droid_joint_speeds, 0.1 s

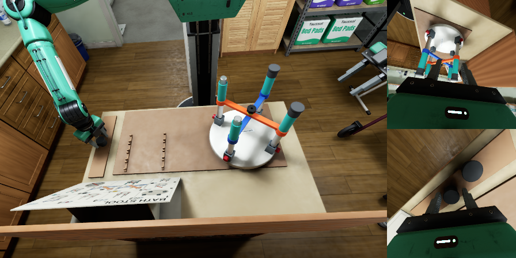R joints 55 74 -95 92 77 -52 -35, 454 -536 39, 0 0 -100, -84 54 0, 53. L joints 75 81 -84 102 124 -65 -73, 517 397 316, 8 -64 -76, 99 13 0, 50. Torso joints 773. Base. Camera 916 -107 766, -54 0 -84, 8 100 -5

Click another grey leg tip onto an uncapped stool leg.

[0.00, 0.01, 0.00, -0.01, 0.01, 0.01, -0.02, 0.88, 0.00, 0.00, 0.00, 0.00, 0.00, 0.00, 0.00, 0.55, 0.000, 0.000, 0.000, 0.00]
